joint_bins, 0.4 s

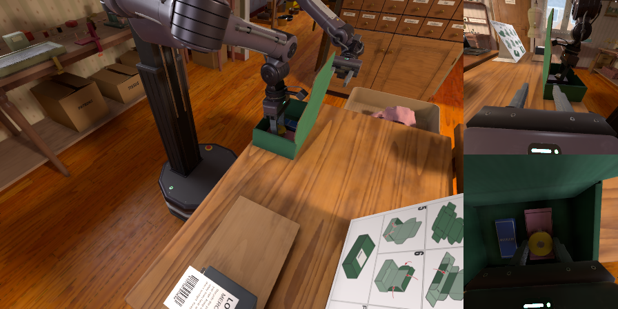R joints 88 17 -114 97 -64 -15 -10, 454 -39 797, 17 -1 -99, -1 -100 0, 49. L joints 67 47 -101 54 -8 79 -130, 569 210 888, -1 -98 -17, -100 1 0, 51. Torso joints 716. Base. Camera 655 -658 1324, -38 58 -72, 86 51 -4

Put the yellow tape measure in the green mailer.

128 128 128 128 128 128 128 162 128 128 128 128 128 128 128 117 128 128 128 128
